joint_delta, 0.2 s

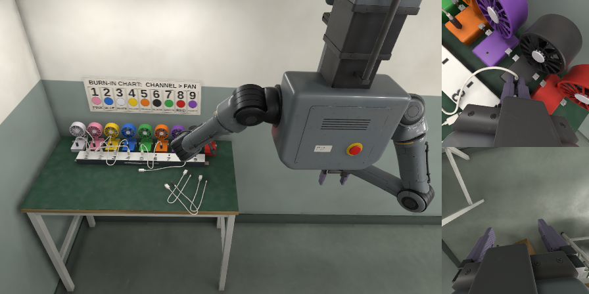R joints -25 26 -33 127 71 -96 -30, 219 -234 126, 0 0 -100, 0 -100 0, 94. L joints 19 39 -41 74 -14 -51 87, 554 401 52, 46 30 -83, 53 -85 -1, 11. Torso joints 599. Base. Camera -762 420 1133, 77 -9 -63, -7 -100 7

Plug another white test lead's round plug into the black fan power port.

R500501500501500499501500 L503494493485509509495489 B500500500
